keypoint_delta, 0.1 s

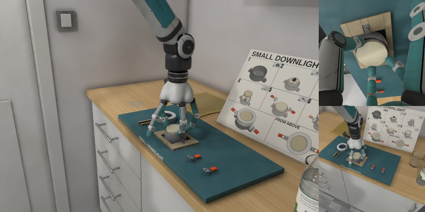R 56 365 790, 0 100 0, 78 0 -62, 54, tips 0 -34 146, 94 -31 143, 21 28 146, -20 29 146, -90 -29 145. Camera 426, 0 35 94, 100 -1 0

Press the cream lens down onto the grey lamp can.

R500501500511499491488499509t500502499i500500500m499498499r501498500l500500500
